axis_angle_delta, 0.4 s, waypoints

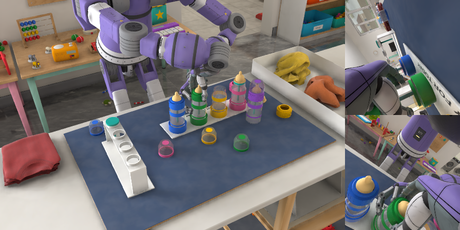R 461 63 143, 0 0 -100, -100 4 0, 60, tips 15 9 125, 24 84 126, 7 83 126, -10 40 66. L 452 63 73, 96 0 -28, 0 100 1, 51, tips 15 -13 124, 23 -79 125, 6 -79 125, -10 -43 56. Base. Camera 1401 -518 841, -73 36 -58, 47 88 -4

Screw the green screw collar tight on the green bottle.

right position: 0.0 0.0 -0.2; rotation: 0.00 -0.01 -1.00 27.7; gripper: 3.7; thumb: 0.1 1.5 -0.1; index: 0.0 -0.9 -0.1; middle: -0.1 -1.0 -0.2; ring: 0.0 0.0 -0.1
left position: 0.0 0.0 0.0; gripper: 3.6; thumb: 0.2 -2.7 -0.5; index: -0.1 1.3 -0.2; middle: -0.1 1.3 -0.3; ring: 0.0 0.1 0.1
